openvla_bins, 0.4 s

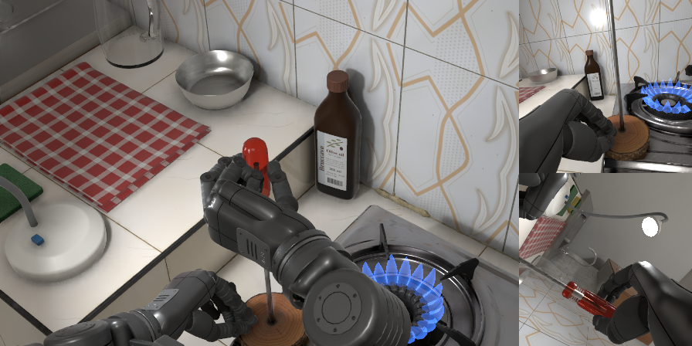R -4 -2 796, 10 -66 74, -99 -3 11, 17, tips 15 31 124, 24 63 125, 6 63 125, -10 43 56, -22 41 51. L -20 183 960, 67 42 61, -20 89 -40, 0, tips 14 -42 123, 22 -51 126, 4 -50 125, -13 -51 122, -28 -53 109. Base. Camera 812, -6 -74 -67

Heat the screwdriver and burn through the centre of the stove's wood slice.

128 128 128 128 128 128 6 129 129 128 128 128 128 128 128 128 128 128 128 128 128 128 128 128 128 128 128 128 0 128 128 128 128 128 128 128 128 128 128 128 128 128 128 128 128 128 128
